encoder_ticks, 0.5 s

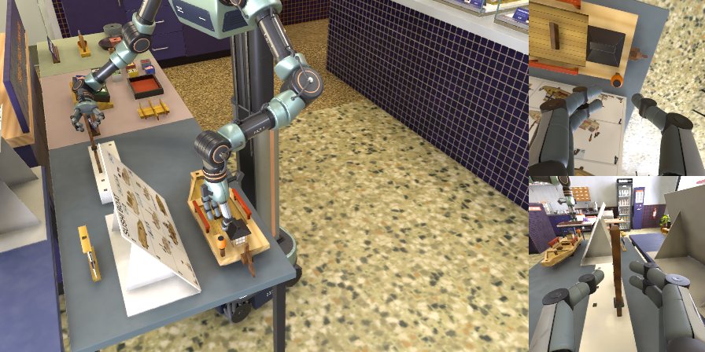R joints 13 26 38 110 -88 -35, 464 -278 184, 34 92 -18, 94 -34 1, 35, tips 0 -27 145, 12 25 146, -12 25 146. L joints -5 48 90 49 -85 -96, 398 494 197, 1 -2 -100, 9 100 -2, 41, tips 0 30 146, 12 -29 146, -12 -28 146. Torso joints 928. Base. Camera 873 1303 1024, -50 -63 -59, -78 63 -2
2196,2342,2476,3299,1047,1654,35,0,-27,145,12,25,146,-12,25,146,1995,2589,3067,2601,1084,960,41,0,30,146,12,-29,146,-12,-28,146,928,0,0,2048

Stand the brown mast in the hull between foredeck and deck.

2198,2325,2483,3288,1063,1659,12,0,-16,143,12,17,145,-12,18,145,1995,2589,3067,2601,1084,959,41,0,30,146,12,-29,146,-12,-28,146,928,0,0,2048
